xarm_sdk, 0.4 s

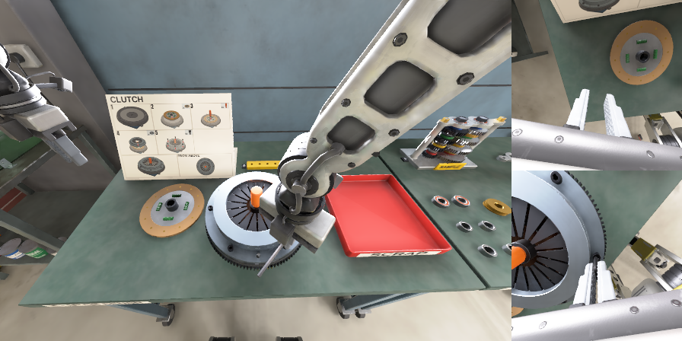R 267 -61 144, -1 1 -100, -65 -76 0, 5. L 419 419 232, 0 0 -100, -34 -94 0, 24. Base. Head 0 45. Camera 121 0 490, 71 0 -71, 0 -100 0
right.set_servo_cartesian([267.2, -61.0, 143.8, -179.8, 0.6, -40.7])
right.set_gripper_position(41)
left.set_servo_cartesian([418.9, 419.5, 232.4, 179.8, 0.2, -20.0])
left.set_gripper_position(183)
base.move(0.0, 0.0, 0.0)
head.move(0.1, 45.0)

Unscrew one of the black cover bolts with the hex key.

right.set_servo_cartesian([264.5, -62.9, 141.8, -180.2, 0.5, -26.8])
right.set_gripper_position(3)
left.set_servo_cartesian([419.1, 419.3, 232.6, 179.8, 0.2, -20.0])
base.move(0.0, 0.1, 0.0)
